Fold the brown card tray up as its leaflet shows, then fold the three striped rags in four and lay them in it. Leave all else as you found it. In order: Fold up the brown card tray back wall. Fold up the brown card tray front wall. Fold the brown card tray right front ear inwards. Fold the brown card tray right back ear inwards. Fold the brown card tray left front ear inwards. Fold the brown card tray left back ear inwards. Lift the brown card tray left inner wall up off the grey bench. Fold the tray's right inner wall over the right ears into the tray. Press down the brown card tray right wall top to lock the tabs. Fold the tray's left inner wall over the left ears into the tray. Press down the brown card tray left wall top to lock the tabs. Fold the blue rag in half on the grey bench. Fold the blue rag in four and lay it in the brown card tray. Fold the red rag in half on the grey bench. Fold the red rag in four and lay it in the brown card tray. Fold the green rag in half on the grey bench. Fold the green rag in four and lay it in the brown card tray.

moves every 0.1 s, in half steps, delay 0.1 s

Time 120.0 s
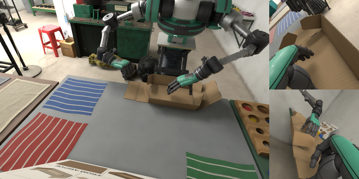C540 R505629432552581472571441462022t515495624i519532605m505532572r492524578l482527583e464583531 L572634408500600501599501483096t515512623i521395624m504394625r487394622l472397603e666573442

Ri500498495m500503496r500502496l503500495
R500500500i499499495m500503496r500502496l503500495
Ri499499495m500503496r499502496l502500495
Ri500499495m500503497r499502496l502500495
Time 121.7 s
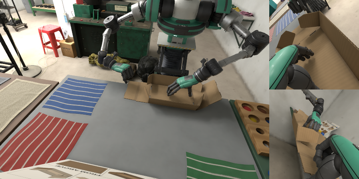C540 R505636432552581473572441462025t515495624i519531579m505540564r490537558l481532561e466587530 L572637407500600501599501483096t515512623i521395624m504394625r487394622l473399604e666574443

R518508493i501502496l500502497 L500512500
R514500493i501502496l500502497 L500510502
Ri500502496l500503497 L500510502
Ri500502496l500503497 L500510500500500496500
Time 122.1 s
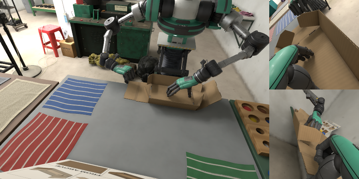C540 R508637431552581473572441462027t515495624i520534573m505540564r490537558l480535557e466589529 L572638407498600501599502483096t515512623i521395624m504394625r487394622l473399604e666575443

R500500500i500502496
Ri500502496l500502498
R506500498i500503497 Lm499499501
R518498495i500503497 Lt501500500
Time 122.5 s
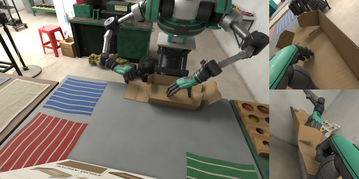C540 R508637431552581472572441462028t515495624i520537568m505540564r490537558l479537555e466589529 L572638407499600500599501483096t515512623i521395624m505394625r487394622l473399604e665575443

R528498494i501503497
R530498494i501503497
R524492494i501503497
R518482495t502502501 Lt500499500
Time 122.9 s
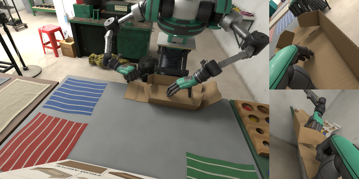C540 R513636430552581473572442462037t514489623i521541564m505540564r490537558l479538555e467589529 L572638407498600500599502483096t515513623i521395624m504396625r487394622l473399604e666575443

R510474497t504504501i500501499 L502510502
R506472496t505506502 L502510502500500496500m500497501
R506472496t505506502 Lt500499501
R506470498t504501500
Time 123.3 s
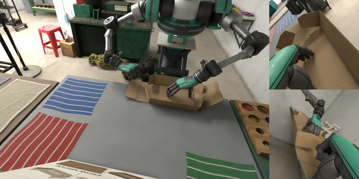C540 R514631429551581473572442462038t517488623i521542564m505540564r490537558l479538555e465587529 L572638407498600500599502484096t515512623i521395624m503394625r487394622l473399604e666575443

R508470499
R508470499t503500500
R504478498 Lt501499500
R502488498 Lt501499500
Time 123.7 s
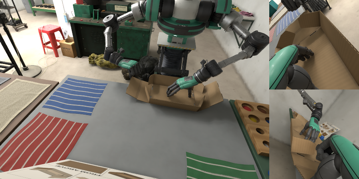C540 R516625429552581473572441462039t519487622i521542564m505540564r490537558l479538555e464584529 L572638407498600500599502484096t515512623i521395624m504394626r487394622l473399604e666575443

Rt503502501
Rt502502501 Lt501499500
Lt501498500m501499500
R502498498
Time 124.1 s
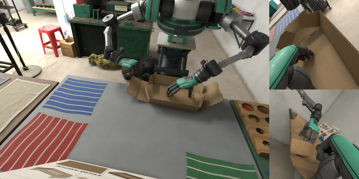C540 R516625429552581473572441462040t520486622i521542564m505540564r490537558l479538555e464584529 L572638407498600500599502484096t516511623i521395624m504394626r487394622l472399604e666575443

R517482485t502503500 L500512502
R530466470 L500514502t500498501
R533456460t501504501 Lt500497501
R525460458t497505502 L502516502
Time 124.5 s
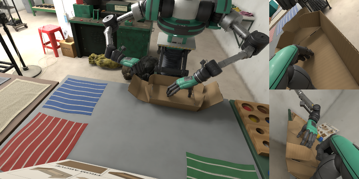C540 R520619425552581473572441462041t522485621i521542564m505540564r490537558l479538555e464585525 L571638407498600500599502484096t516510623i521395624m504394625r487394622l472399604e666575443

R521462459t494504502 Lt500500501i500498499m501500500
R520464463t493503501 Lt499493503i500504502m500502501
R524466468 Lt499489503i500506502m500504501
R528466470t500502500 Lt499493502i500505502m500502501
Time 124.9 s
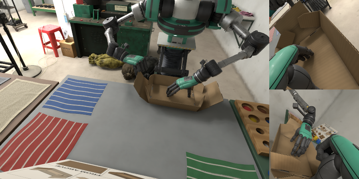C540 R524612418552581473572441462038t516488623i521542564m505540564r490537558l479538555e466586518 L571638407498600500599501484096t516509624i521397625m504394625r487394622l472399604e666575443

R532468472t503502500 Lt500496501i500501500
R536472474t504502501 Lt500499501i500498500m501501501
R538476478t505502501 Lt500499500i500498499
R541480483t504502501 Lt499500500i500498500
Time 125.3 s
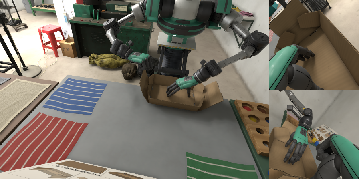C540 R531606413552581473571441462039t521487622i521542564m505540564r490537558l479538555e467586512 L571638407499600500599501484096t516509624i521398625m504394625r487394622l472398604e666575443

R545484487t502502500 Li500498500
R547488489t500502500 Lt499501500
R545492489t499502501 Lm500500501
R543496489t496503501
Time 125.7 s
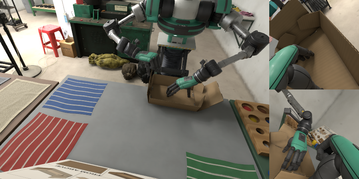C540 R540603411552581473571441462040t522486622i521542564m505540564r490537558l479538555e469587508 L571638407498600500599502484096t515510624i521397625m504395625r487394622l472398604e666575443

R541500491t494503501 Li500498499
R535502492t491503500
R520502495 Lt500501500
R506502496t498503501
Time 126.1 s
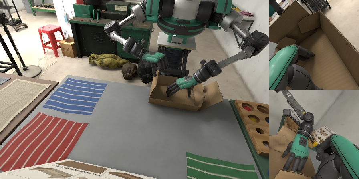C540 R547603410552581473571441462041t514486622i521542564m505540564r490537558l479538555e471588505 L571638407498600500599502484096t515510624i521399626m503395625r487394622l472398604e666575443

Rt504502501
hold
R502500498500500500500
hold
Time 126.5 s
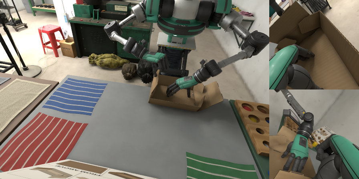C540 R547603409552581472571441462040t516486622i521542564m505540564r490537558l479538555e471588505 L571638407498600500599502484096t516510624i521399626m504395625r487394622l472398604e666575443

Rt503502501
R500502498t503503501
R504502498t504504501
R514500497t506504501
R522502495t506503501
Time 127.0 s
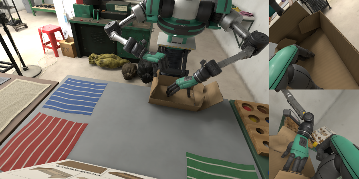C540 R547603409552581473572441462040t517486622i521542564m505540564r490537558l479538555e471588504 L571638407498600500599502484096t516510624i521399626m504395625r487394622l472398604e666575443

R524508494t504502501
R522514495
R520520495t503503501
R518522495
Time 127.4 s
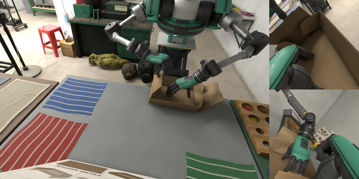C540 R552604409552581473572441462040t519486622i521542564m505540564r490537558l479538555e472589502 L571638407498600500599502484096t516510624i521399626m504395625r487394622l472398604e666575443

R516522495t504503500
R512518497
R506514498t504502500
Rt503502501
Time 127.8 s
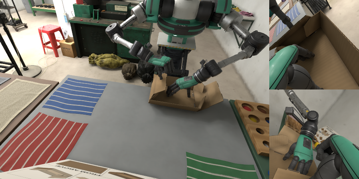C540 R554607408552581473572441462038t520488622i521542564m505540564r490537558l479538555e473590502 L571638407498600500599502484096t515510624i521399626m503395625r487394622l472398604e666575443

hold
hold
hold
hold
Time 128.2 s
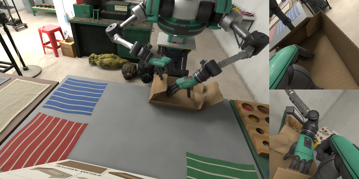C540 R554608408552581473572441462037t520489623i521542564m505540564r490537558l479538555e474591502 L571638407498600500599502484096t515510624i521399626m503395625r487394622l472398604e666575443

hold
hold
R490504501t501500500
R480502503t498500500
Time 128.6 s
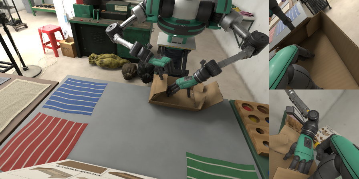C540 R554608408552581473572441462036t520490623i521542564m505540564r490537558l479538555e473590502 L571638407498600500599502484096t515510624i521399626m503395625r487394622l472398604e666575443

R478508503t497500500
R484514501t497500500
R490518497t500501500
R494518498t503500500
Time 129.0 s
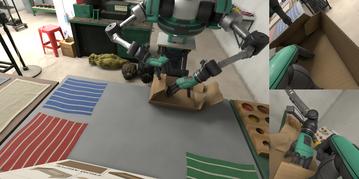C540 R551608409552581473572441462035t518491624i521542564m505540564r490537558l479538555e472590504 L571638407498600500599502484096t515510624i521399626m503395625r487394622l472398604e666575443

R498518498t504500500
R500518498t504499499
R500516498t503499499
Rt502499499
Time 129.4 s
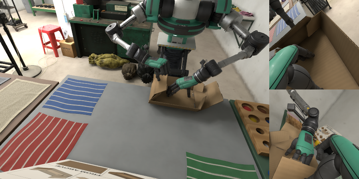C540 R550610409552581473572442462034t521492624i521542564m505540564r490537558l479538555e473591504 L571638407498600500599502484096t515510624i521399626m503395625r487394622l472398604e666575443

Rt500499500
Rt499499500
hold
Rt501499500
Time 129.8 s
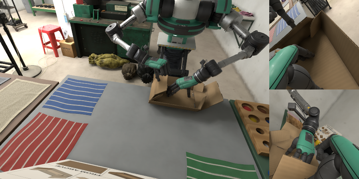C540 R550611409552581473572442462034t521492624i521542564m505540564r490537558l479538555e473591504 L571638407498600500599502484096t515510624i521399626m503395625r487394622l472398604e666575443

Rt502499500
hold
hold
R498486500t500499499
